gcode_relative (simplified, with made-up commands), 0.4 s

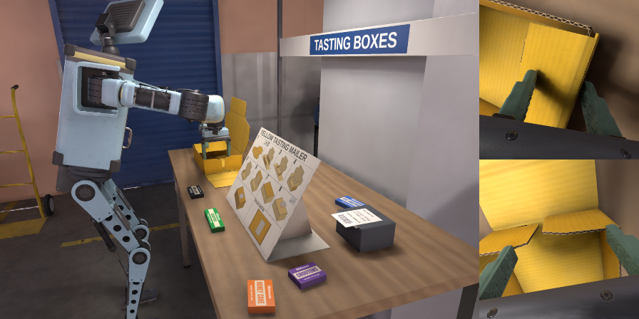R 454 -133 889, 1 0 -100, -100 -2 -1, 102. L 450 111 871, -14 -37 -92, -7 93 -36, 50. Base. Camera 147 -1505 1326, 27 91 -31, 95 -30 -4

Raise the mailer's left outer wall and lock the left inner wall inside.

T1 G91 G1 X0.0 Y0.0 Z0.0 A0.0 B0.0 C0.0 S103.4
T2 G91 G1 X-3.2 Y5.6 Z-16.3 A14.2 B7.5 C-2.7 S30.1
